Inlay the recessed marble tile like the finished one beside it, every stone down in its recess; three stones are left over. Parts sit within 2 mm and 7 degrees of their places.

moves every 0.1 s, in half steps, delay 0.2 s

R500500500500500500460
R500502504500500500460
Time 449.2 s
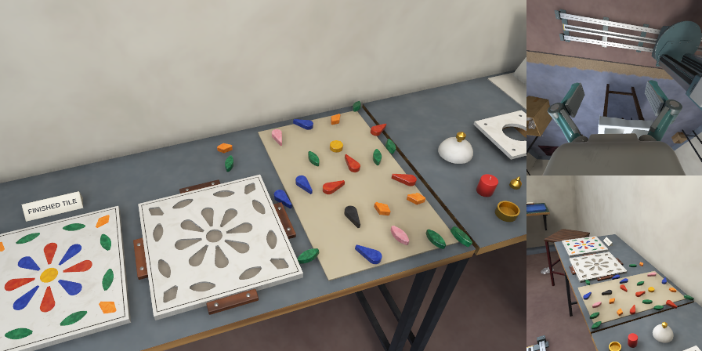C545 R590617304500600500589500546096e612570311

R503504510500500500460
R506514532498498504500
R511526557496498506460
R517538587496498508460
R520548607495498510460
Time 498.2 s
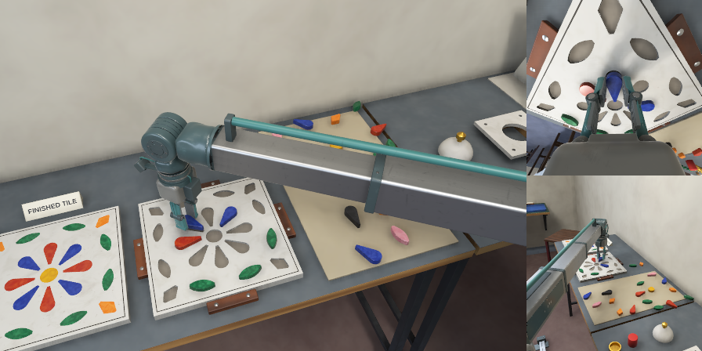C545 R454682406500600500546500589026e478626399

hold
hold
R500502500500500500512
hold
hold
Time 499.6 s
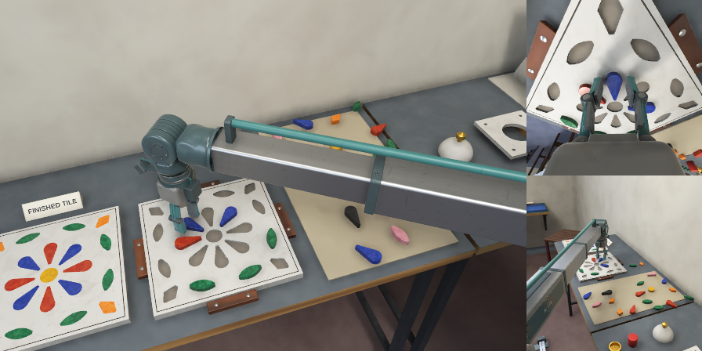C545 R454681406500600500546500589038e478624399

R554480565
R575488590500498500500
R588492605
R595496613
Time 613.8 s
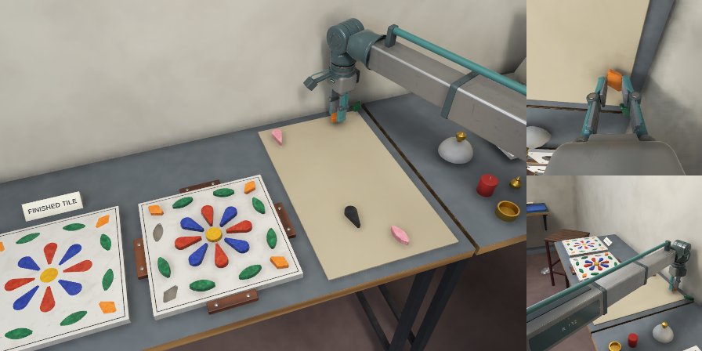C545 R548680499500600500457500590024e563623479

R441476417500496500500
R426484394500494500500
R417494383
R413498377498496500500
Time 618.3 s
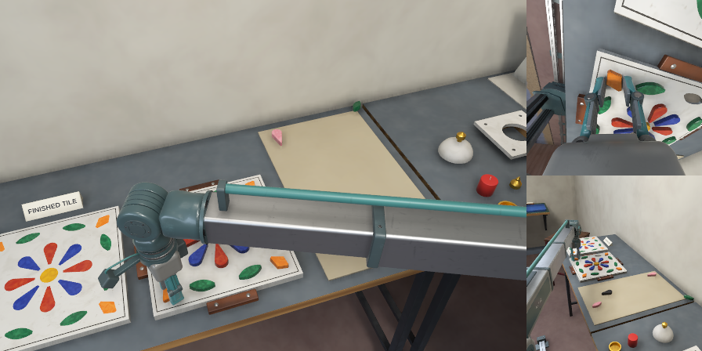C545 R452683363500600500440500580031e477627360

R500488500
R500476502
R504468506500504500500
R513470517500508502500
R532476540498520502500
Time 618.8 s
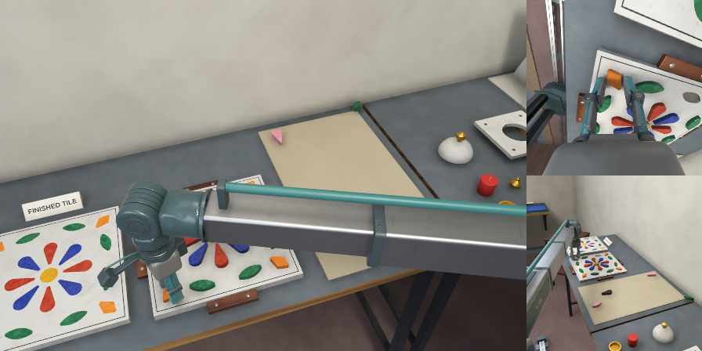C545 R452681363500600500440500580031e477624360

R552482567498534504500
R570486596498548506500
R583492611498556508500
R589496621500558508500
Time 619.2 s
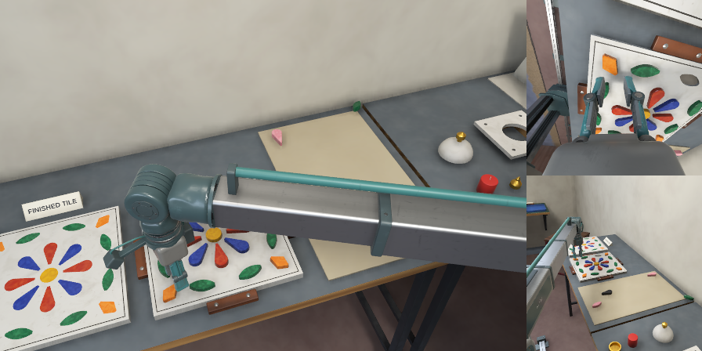C545 R458677371498600499451500587031e486621369

R591498623500560508500
R591500623502560508500
R591500623502562508500
R591500623504562508500
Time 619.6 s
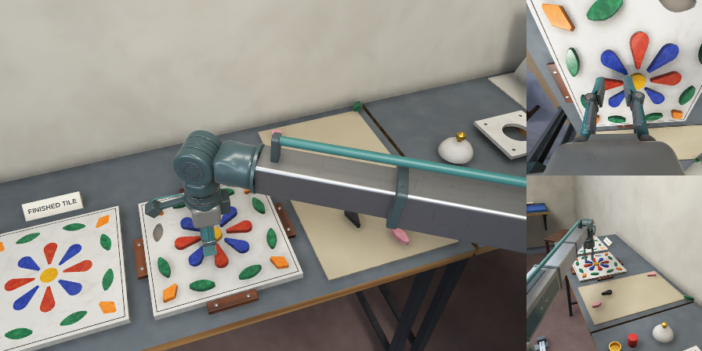C545 R473676391493600501484498599031e503621386

R593500623504562508500
R593500623504560508500
R593500625506560508500
R591500625506560506500
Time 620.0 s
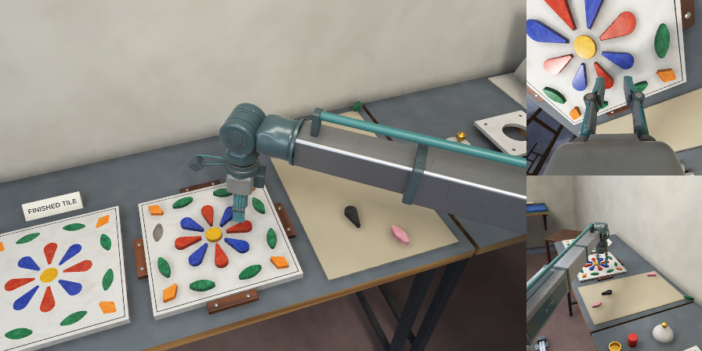C545 R488676412489599506521497598031e520621402

R591500625506562506500
R593500623506562506500
R593500623508562506500
R593500623508560504500
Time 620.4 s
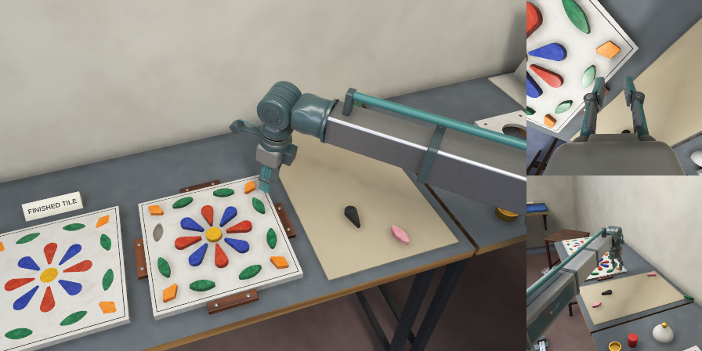C545 R504676434489599513555495584031e534621417

R593500625510560501500
R593500625510560501500
R593500623510562501500
R593500623510562501500
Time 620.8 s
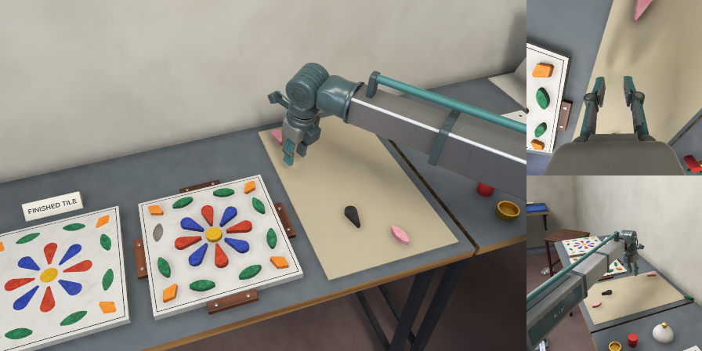C545 R520676455492597521581494559031e546622431

R593500623508562500500
R595500625510560499500
R595500623510560497500
R595502623510560497500
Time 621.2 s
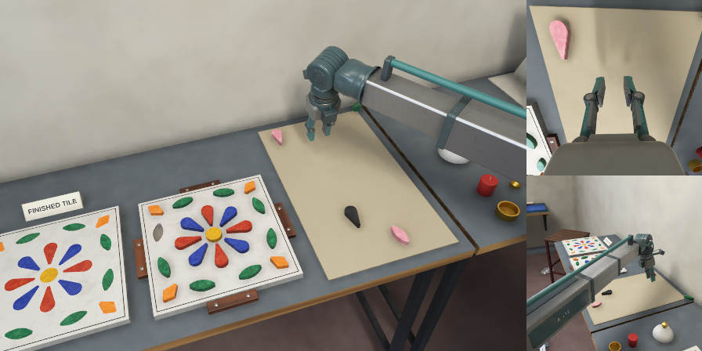C545 R536676477501596527597492525031e555623447

R591504621508560498500
R585504613508556496500
R576504598506550496500
R556504569506536496500
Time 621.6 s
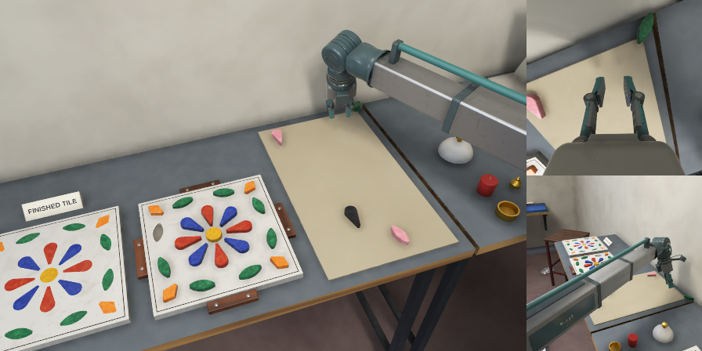C545 R554677500513595530598491485031e563624465

R535504542504522498500
R515504519
hold
hold
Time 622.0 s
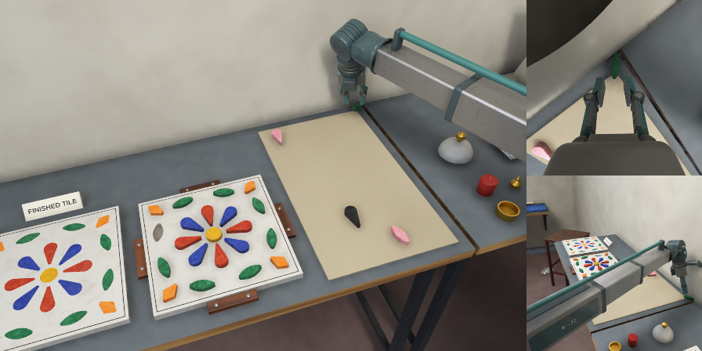C545 R561677509520594529594490469031e566625474

hold
R502512504500500500495
R504524508
R507536510
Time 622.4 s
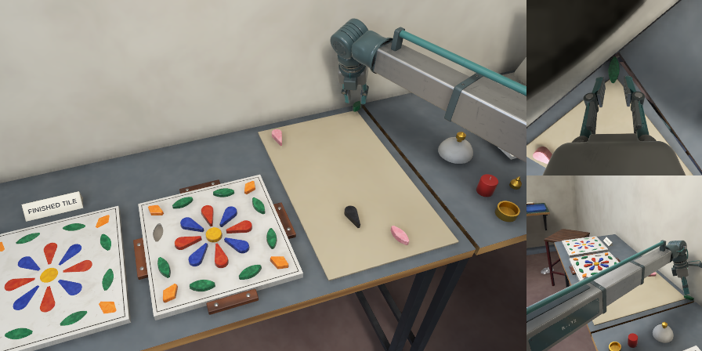C545 R562678510520593529594489468030e566625474

R507536512
R507532510
R506526508
R504516504
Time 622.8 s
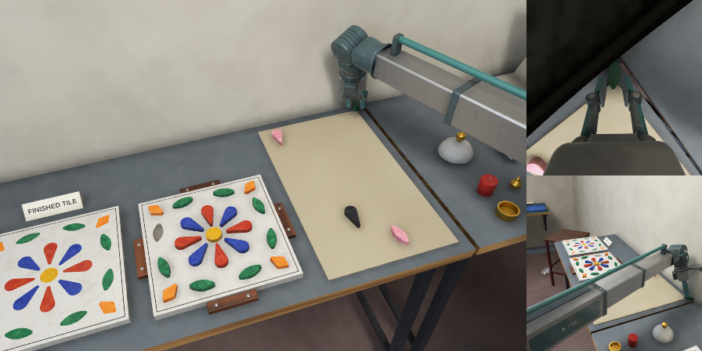C545 R563684512520593529594490468026e567630476

hold
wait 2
R500500500500500500487
hold
hold
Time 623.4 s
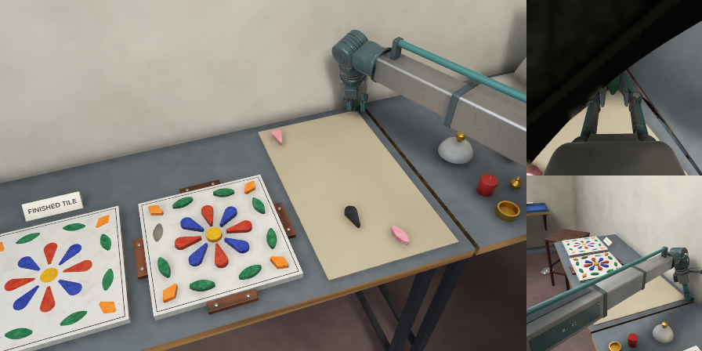C545 R563686512520594529594489468026e567632476

hold
hold
hold
R498488500
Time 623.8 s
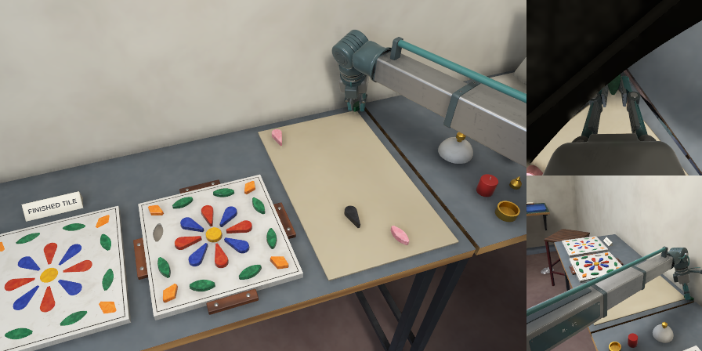C545 R563686512520594529594489468020e567632476

R500468500500500500490
R498452496
R495450490502500500500
R486462473506498502500
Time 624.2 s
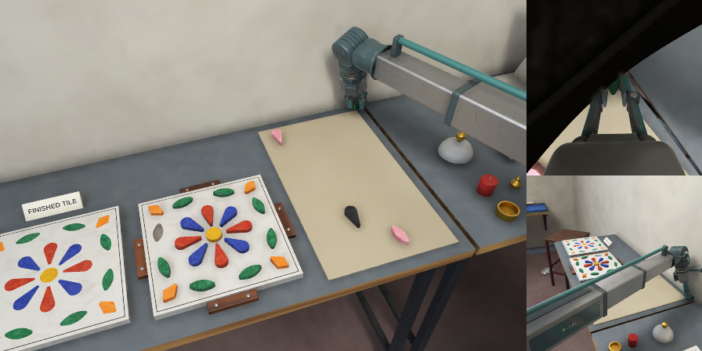C545 R563681512520594529594490468020e567628476

R475478447514498505500
R466500426520498507500
R461518414522498507500
R463534424520496507500
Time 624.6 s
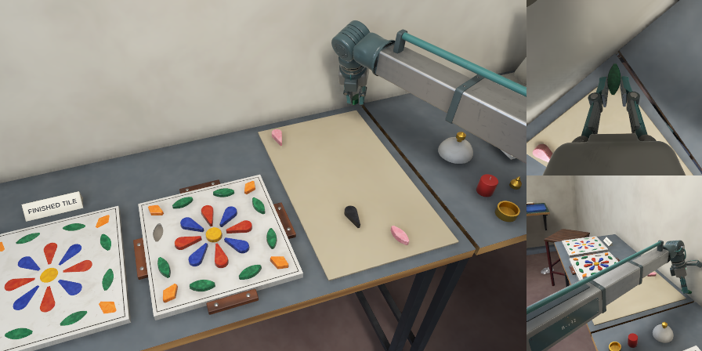C545 R560677505518592535595494469020e566625466

R475540445514496505500
R486538469508498504500
R493530486
R498518496
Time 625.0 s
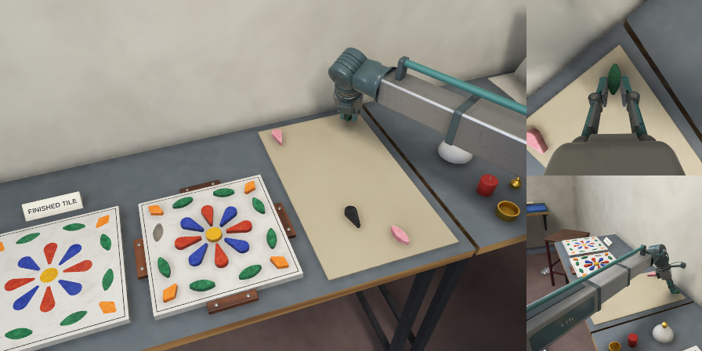C545 R555683494514588545595500470020e564632451

hold
hold
hold
R500500500500500500510
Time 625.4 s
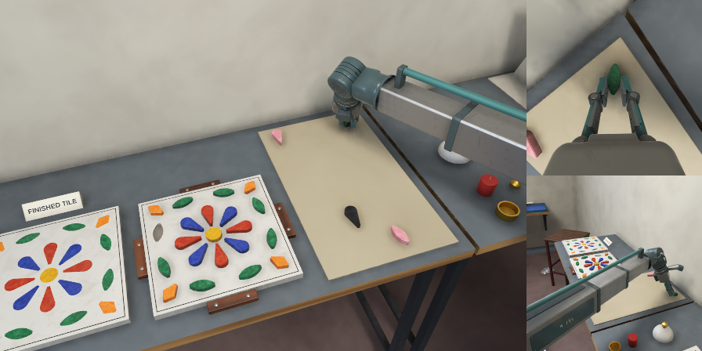C545 R554685494514588545595500470020e564634451

hold
hold
hold
hold
R498494496
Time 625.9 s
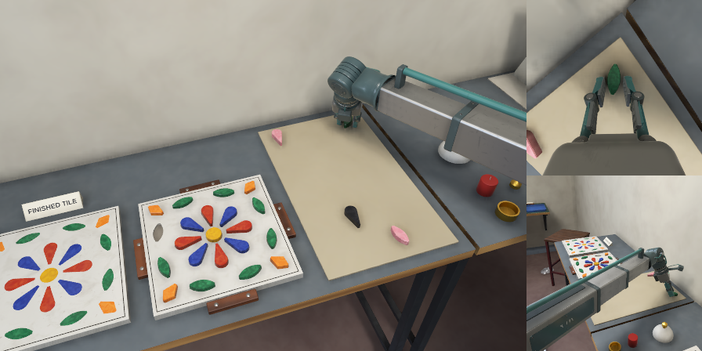C545 R554685494514588545595500470030e564634451

R498486494
R498480494
R500476496498500500500
R500476502488502505500
R502478506478506507500
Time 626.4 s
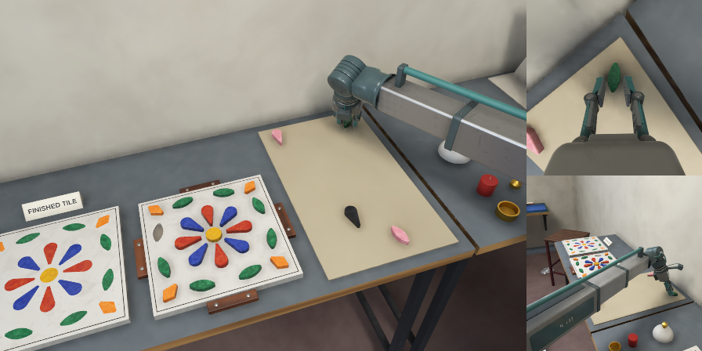C545 R554683493514588545595500470030e564632450

R505484512463510514500
R507490516449512517500
R505494516445512521500
R505498516449510521500
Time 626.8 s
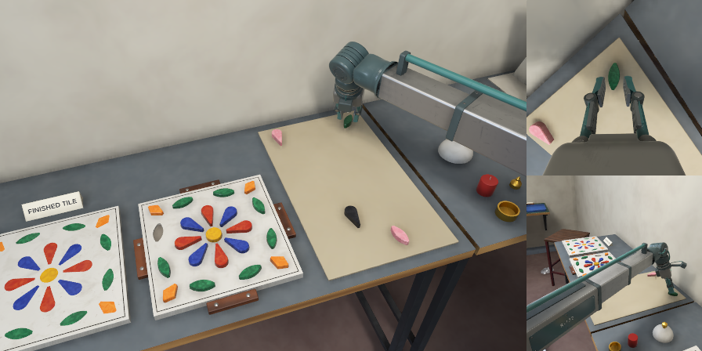C545 R555679494511594531594500466030e566625460

R503502510463508516500
R502502506477504509500
R500502504488502505500
hold
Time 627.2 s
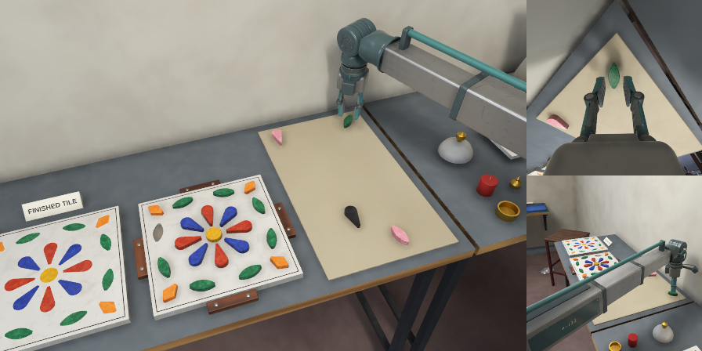C545 R555679496501600504592500461030e570623475

hold
hold
R500514500500504500500
R500526500500508500500
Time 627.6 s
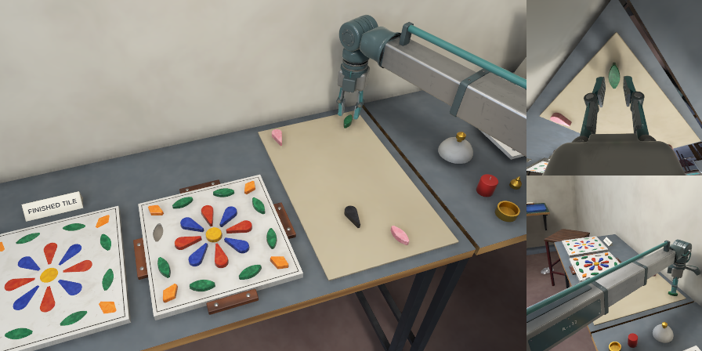C545 R555679497500600500592500460030e570623477

R500532500
R500526500
R500516500
hold
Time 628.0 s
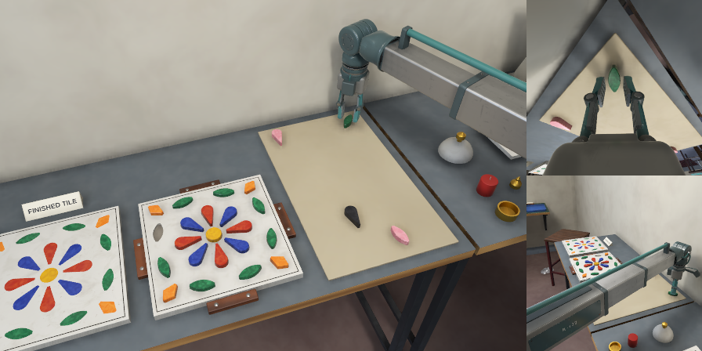C545 R555683497500600500590500457030e570627477

hold
hold
R500500500500500500482
hold
hold
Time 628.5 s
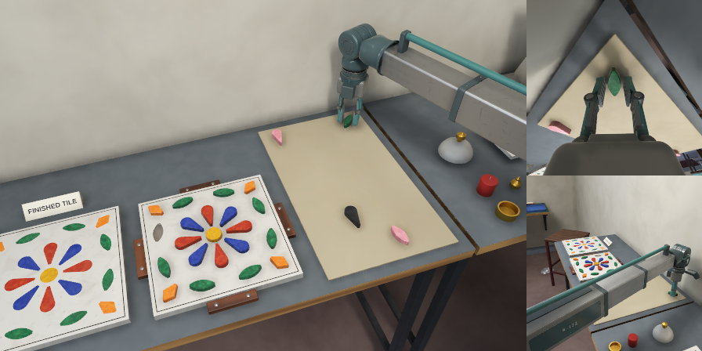C545 R555685497500600500590500457030e570628477

hold
hold
hold
R500498500
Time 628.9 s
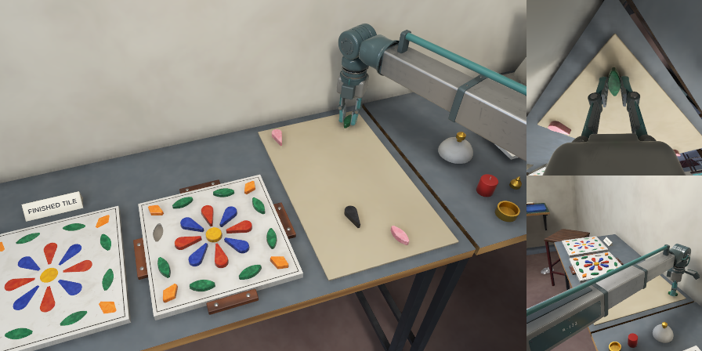C545 R555685497500600500590500457020e570628477

R500484500
R500468500
R494458494
R485458487500498500500
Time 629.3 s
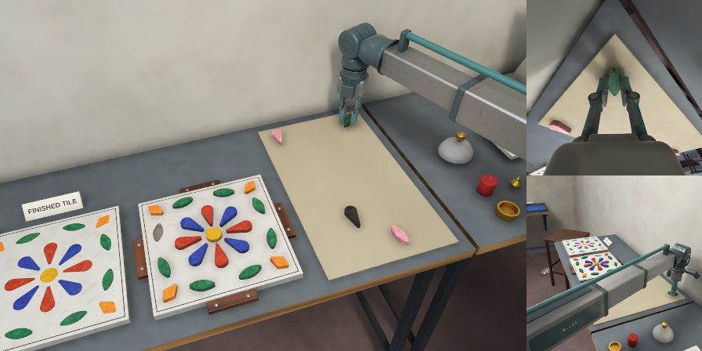C545 R555683497500600500590500457020e570626477

R460464468500494500500
R435472448500492500500
R410480427500488500500
R397488416500486500500
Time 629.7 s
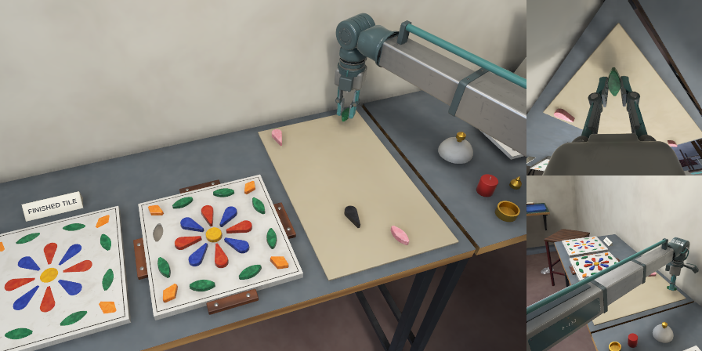C545 R550676492500600500591500459020e566620473

R388496408498486500500
R384498407498486500500
R382500405500486500500
R382500407500484500500
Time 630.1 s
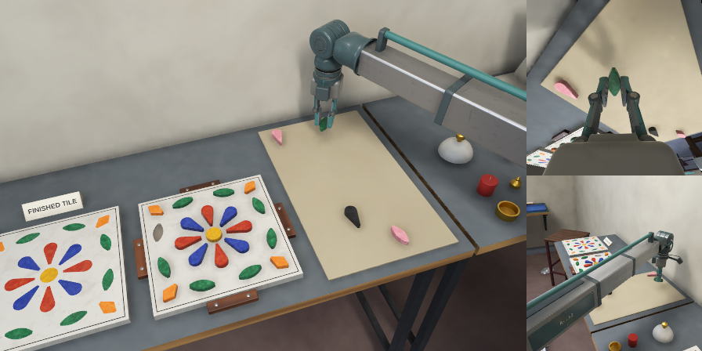C545 R532675477500600500594500467020e549619460

R384500405500486502500
R384500407498486502500
R384500407498486502500
R384500407500484500500
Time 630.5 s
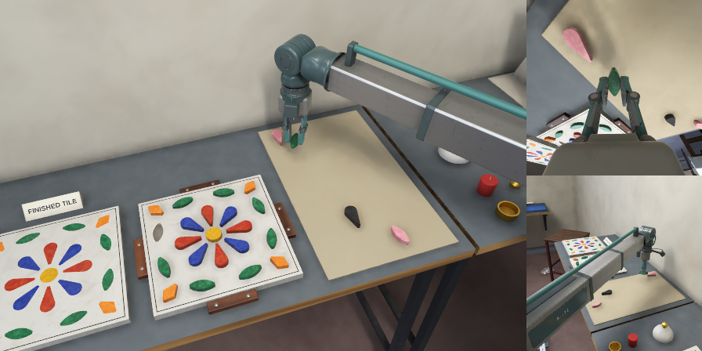C545 R509675459500600500597500476020e532619446

R384500407500484500500
R384500405500484500500
R384500405500486500500
R384500407500486500500
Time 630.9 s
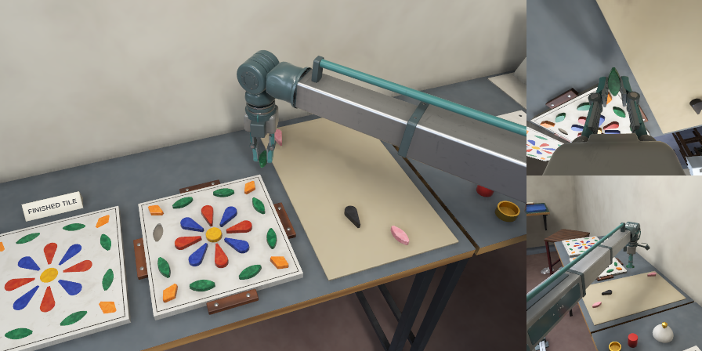C545 R492675445500600500599500484020e513619432

R384500407500486500500
R384500407498486502500
R384500407498486502500
R384502407498486502500
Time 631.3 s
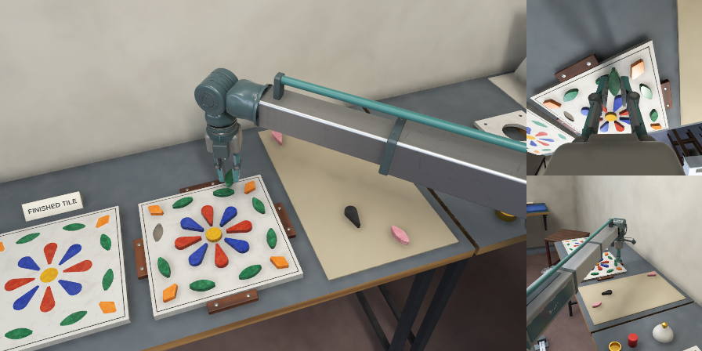C545 R469675426500600500600500494020e494619418

R384506407500484500500
R386510407500484500500
R395512414500486500500
R407514425500488500500
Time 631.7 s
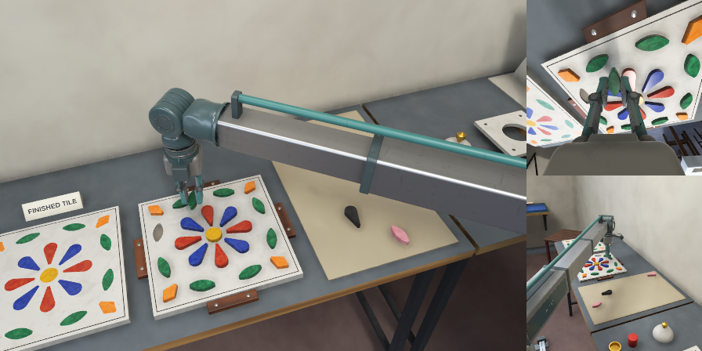C545 R452676412500600500600500502020e476620404

R433514446
R458512466500494502500
R481508485
hold
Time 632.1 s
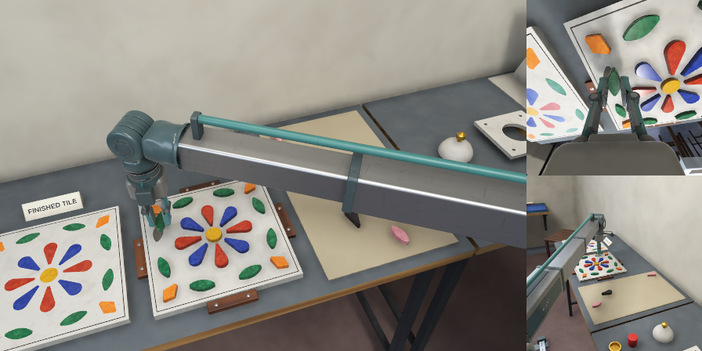C545 R439678402500600500600500507020e463622395

R500502500
hold
hold
hold
R500510500500502498500
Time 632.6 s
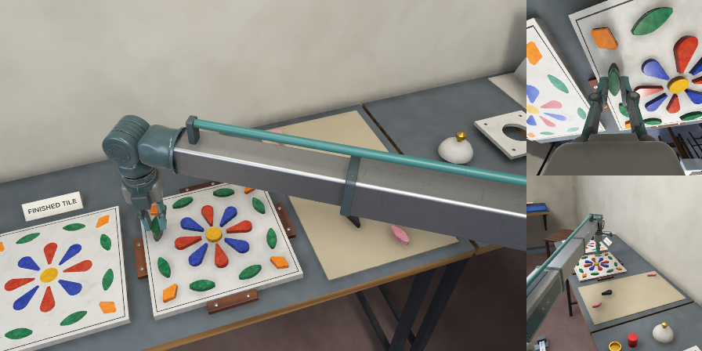C545 R439678401499600500600501508020e463622394

R500518500
R500524500
R500522500
R500516500
R500512500
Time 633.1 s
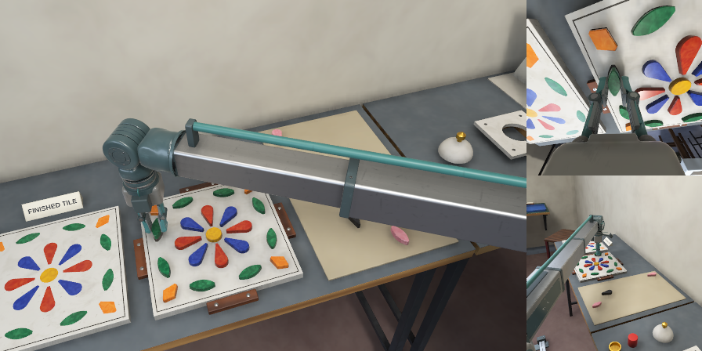C545 R438681401500600500600500507020e462625394

hold
R500504500
hold
hold
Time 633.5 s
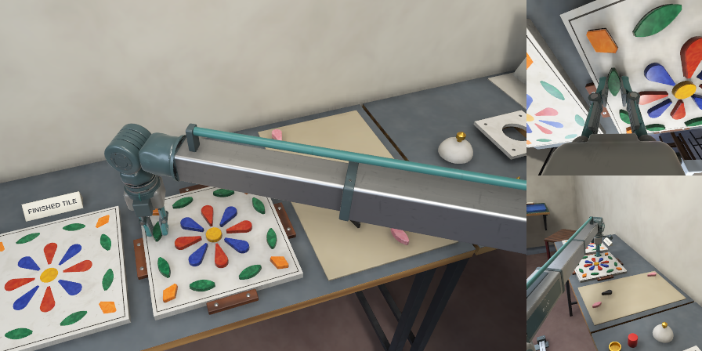C545 R438683401500600500600500507020e462627394

R500500500500500500517
hold
hold
hold
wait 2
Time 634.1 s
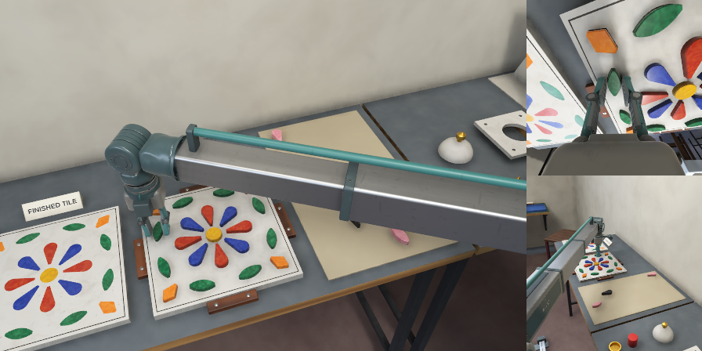C545 R439683401500600500600500507037e462627394

R500486500
R500462500
R506440498
R516428495
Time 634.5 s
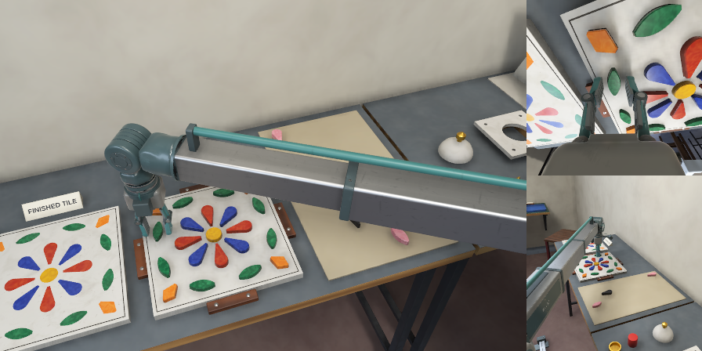C545 R438681401500600500600500507037e462625394

R547424487
R589420475
R636420462
R669422452
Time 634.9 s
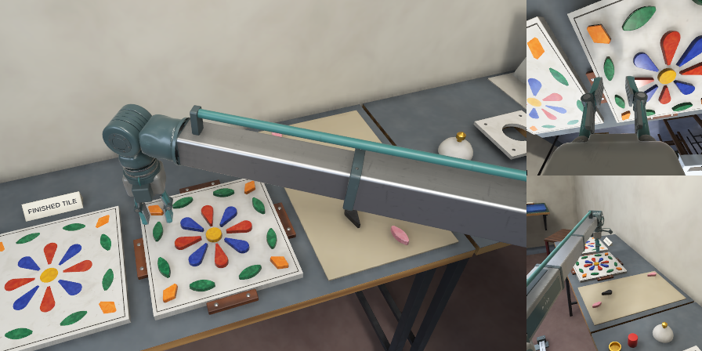C545 R445669399500600500600500507037e469613393

R681430449
R671438452
R638450460
R593464475
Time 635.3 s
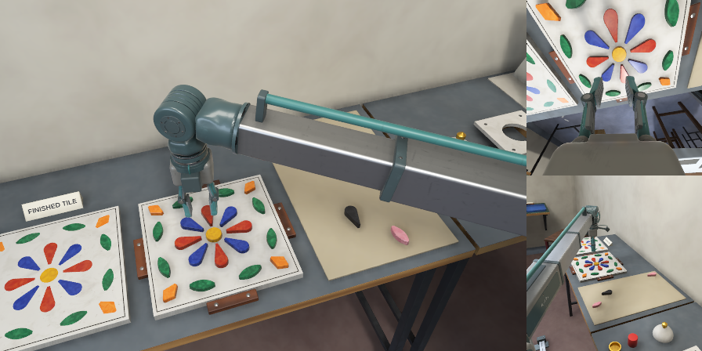C545 R478655390500600500600500507037e498603384

R549478485
hold
hold
hold
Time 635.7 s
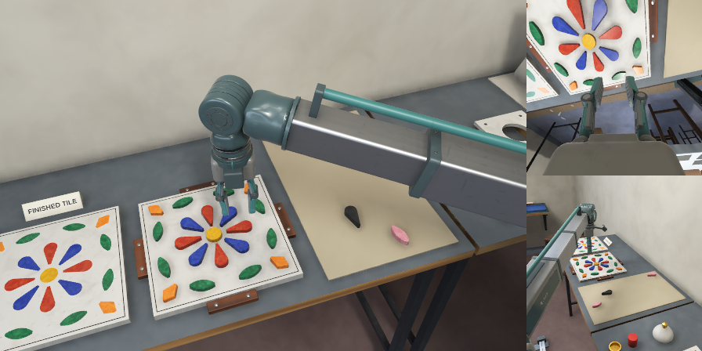C545 R487651388500600500600500507037e510598381

R500500500
hold
hold
hold
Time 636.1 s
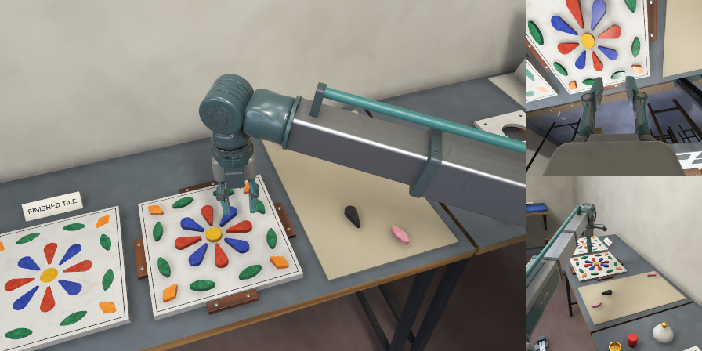C545 R487651388500600500600500507037e510598381

hold
hold
hold
hold
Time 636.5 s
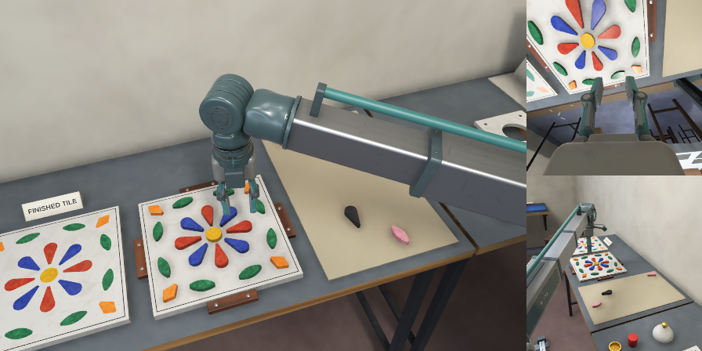C545 R487651388500600500600500507037e510598381

hold
hold
hold
hold
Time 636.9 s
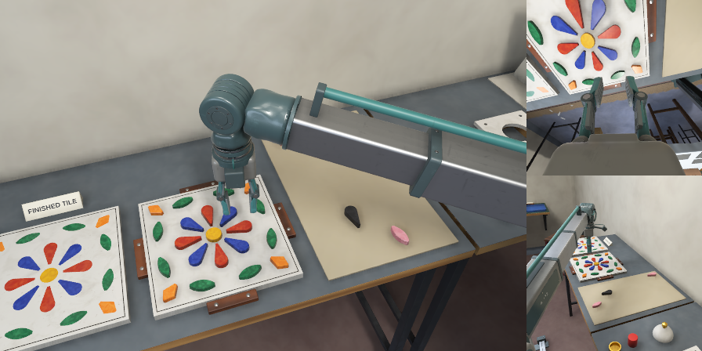C545 R487651388500600500600500507037e510598381

done
